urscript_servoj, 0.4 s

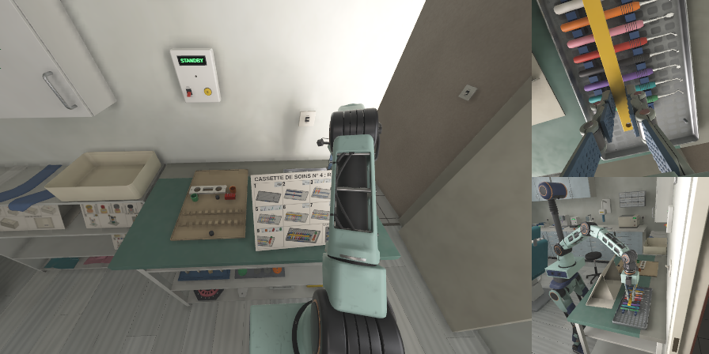R joints 11 56 -17 61 16 65 -117, 638 -212 89, 0 0 -100, 100 0 0, 17. Torso joints 420. Base. Camera 2 131 681, 72 -3 -69, -4 -100 0
servoj([0.1871, 0.9834, -0.2983, 1.0584, 0.2715, 1.1381, -2.0441])
rq_move(223)
set_torso([0.420])
set_base([0.000, 0.000, 0.0000])

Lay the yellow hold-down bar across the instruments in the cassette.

servoj([0.2159, 1.0144, -0.2911, 1.0412, 0.2706, 1.1188, -2.0643])
rq_move(238)
